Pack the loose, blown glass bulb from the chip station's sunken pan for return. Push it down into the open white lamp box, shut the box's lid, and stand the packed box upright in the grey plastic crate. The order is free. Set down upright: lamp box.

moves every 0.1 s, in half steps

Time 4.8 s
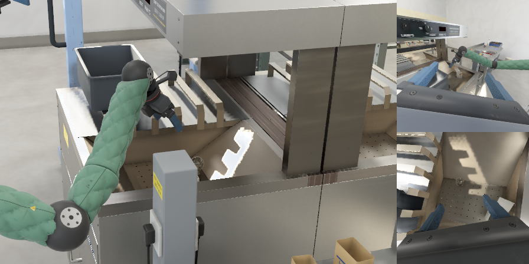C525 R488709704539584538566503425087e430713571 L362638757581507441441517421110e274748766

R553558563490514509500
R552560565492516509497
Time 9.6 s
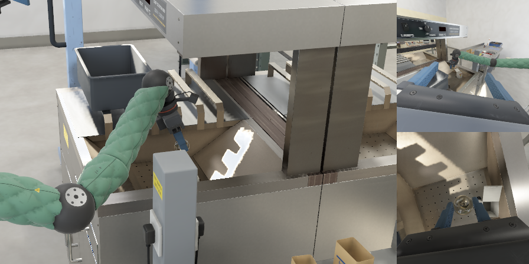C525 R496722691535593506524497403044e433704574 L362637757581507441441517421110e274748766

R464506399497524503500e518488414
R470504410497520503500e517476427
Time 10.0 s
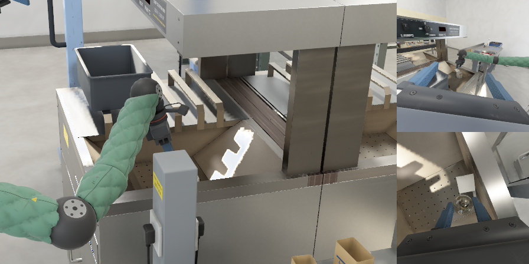C525 R490723674535594499510495401044e436701556 L362637757581507441441517421110e274748766

R490502478
R496500489499502502500
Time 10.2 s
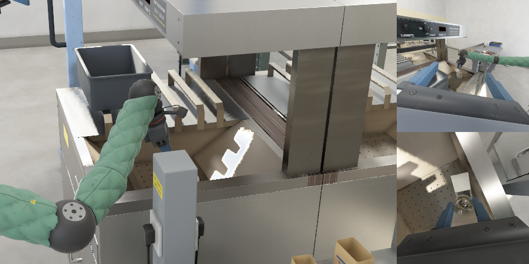C525 R489723671534594498508495400044e436701554 L362637757581507441441517421110e274748766

hold
R499498497
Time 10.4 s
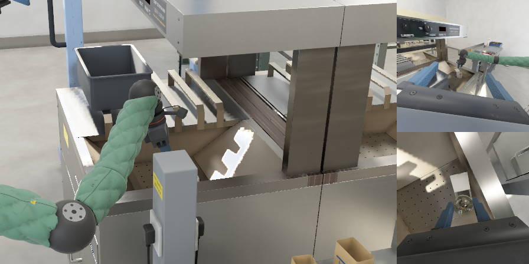C525 R489724671534594498508495400044e436701554 L362638757580507441441517421110e274748766

R499498497
hold
R498496495
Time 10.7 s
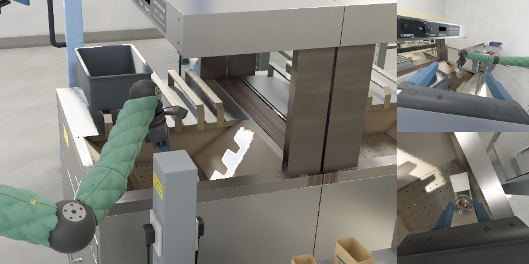C525 R489724671534594498508495400044e436701554 L362637757580507441441517421110e274748766

R498494495
hold
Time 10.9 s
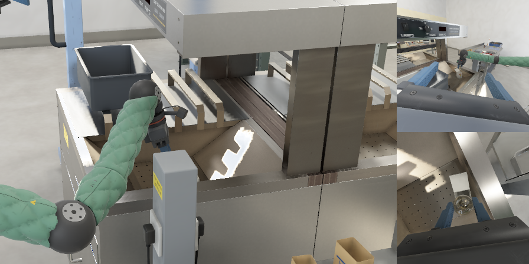C525 R489724671533594498508495400044e436701553 L362637757581507441441517421110e274748766

hold
hold
R501512498
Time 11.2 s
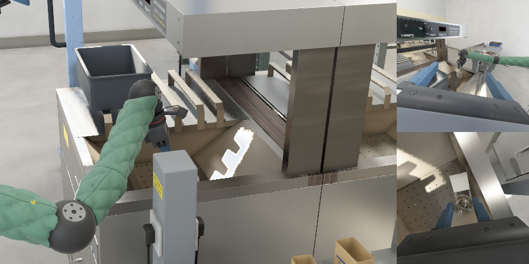C525 R489723671534594498508495400044e436701553 L362637757581507441441517421110e274748766

R503528497500502500500
R506546496
